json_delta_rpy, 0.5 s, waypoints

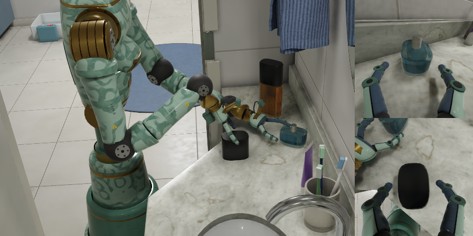R 360 -117 71, 50 1 -87, 2 -100 0, 66, tips 0 -38 96, 0 38 97. L 497 -52 25, 81 -55 -23, -56 -83 0, 74, tips 0 43 97, 0 -42 97. Camera 279 -1229 795, -5 86 -51, 100 1 -9

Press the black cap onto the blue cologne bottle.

{"right": {"position": {"x": 1.1, "y": 0.3, "z": -26.5}, "rotation": {"roll": -0.2, "pitch": -0.1, "yaw": 0.0}, "grip": 0.61, "thumb": {"thumb_x": 0.0, "thumb_y": 5.0, "thumb_z": 0.0}, "index": {"index_x": 0.0, "index_y": -9.7, "index_z": 0.0}}, "left": {"position": {"x": 26.1, "y": -16.1, "z": -6.1}, "rotation": {"roll": -0.2, "pitch": -0.5, "yaw": 0.0}, "grip": 0.61, "thumb": {"thumb_x": 0.0, "thumb_y": -6.8, "thumb_z": 0.1}, "index": {"index_x": 0.0, "index_y": 14.8, "index_z": 0.1}}}
